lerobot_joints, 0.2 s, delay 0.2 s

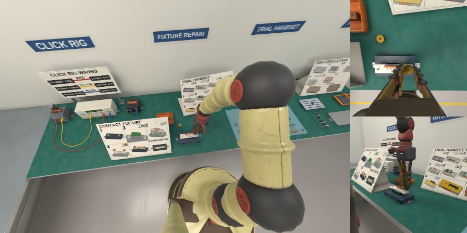R joints -14 7 41 110 0 22 -6, 435 102 91, -1 0 -100, 33 -94 0, 25. Torso joints 265. Base. Camera 43 203 939, 49 7 -87, 15 -99 0
{"j1.pos": -14.1, "j2.pos": 6.9, "j3.pos": 40.9, "j4.pos": 110.1, "j5.pos": 0.1, "j6.pos": 22.2, "j7.pos": -5.5, "grip.pos": 19, "t1.pos": 264.8, "forward.pos": 0.0, "left.pos": 0.0, "turn_left.pos": 0.0}

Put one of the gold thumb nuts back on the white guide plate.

{"j1.pos": -13.8, "j2.pos": 6.2, "j3.pos": 41.3, "j4.pos": 111.1, "j5.pos": 0.1, "j6.pos": 21.5, "j7.pos": -5.7, "grip.pos": 15, "t1.pos": 264.8, "forward.pos": 0.1, "left.pos": 0.0, "turn_left.pos": 0.0}
